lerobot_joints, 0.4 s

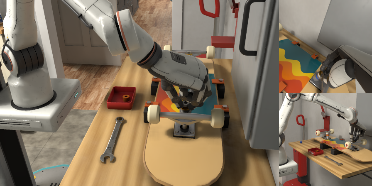R joints 35 18 96 34 62 -86, 641 -198 141, 6 24 -97, 98 19 10, 7, tips 20 52 176, 34 79 177, 8 82 178, -14 58 83, -30 58 75. Torso joints 492. Base. Camera 647 -903 573, -16 85 -50, 99 16 -4
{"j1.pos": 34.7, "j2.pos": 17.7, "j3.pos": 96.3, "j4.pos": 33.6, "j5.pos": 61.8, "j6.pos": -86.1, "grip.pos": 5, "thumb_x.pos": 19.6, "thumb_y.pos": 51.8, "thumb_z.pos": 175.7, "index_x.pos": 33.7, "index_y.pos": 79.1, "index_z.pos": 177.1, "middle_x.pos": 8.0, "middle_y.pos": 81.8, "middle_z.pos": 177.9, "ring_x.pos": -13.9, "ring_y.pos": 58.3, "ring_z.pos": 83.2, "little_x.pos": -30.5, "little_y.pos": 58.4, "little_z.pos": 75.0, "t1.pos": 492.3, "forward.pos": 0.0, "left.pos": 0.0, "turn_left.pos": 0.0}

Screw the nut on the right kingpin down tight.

{"j1.pos": 28.8, "j2.pos": 10.1, "j3.pos": 104.1, "j4.pos": 22.9, "j5.pos": 41.1, "j6.pos": -44.4, "grip.pos": 0, "thumb_x.pos": 23.5, "thumb_y.pos": 72.4, "thumb_z.pos": 168.9, "index_x.pos": 31.4, "index_y.pos": 69.9, "index_z.pos": 173.5, "middle_x.pos": 8.0, "middle_y.pos": 69.4, "middle_z.pos": 172.0, "ring_x.pos": -14.5, "ring_y.pos": 60.2, "ring_z.pos": 79.4, "little_x.pos": -30.4, "little_y.pos": 59.3, "little_z.pos": 73.1, "t1.pos": 492.2, "forward.pos": 0.0, "left.pos": 0.0, "turn_left.pos": 0.0}
